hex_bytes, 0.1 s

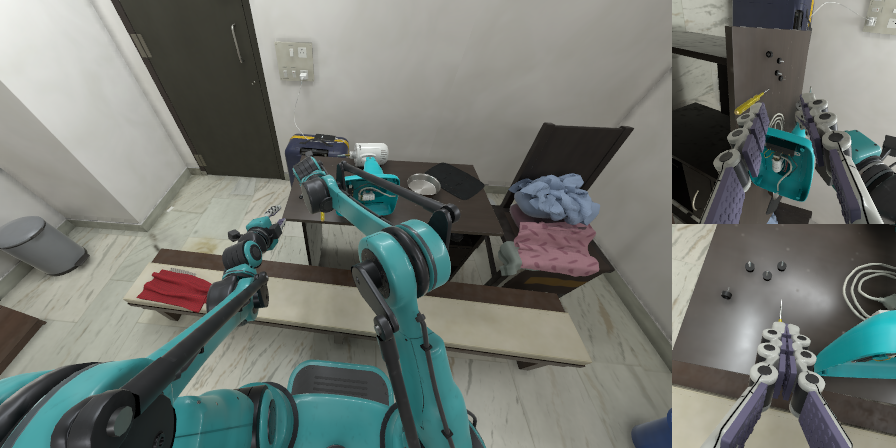R -67 612 695, 4 78 63, 100 0 -6, 0. L -184 573 513, 9 45 89, -26 -85 46, 34. Camera 766, 0 77 64, 100 0 0

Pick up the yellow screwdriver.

7EE80585180880C7F4FFF800800800800800800B52
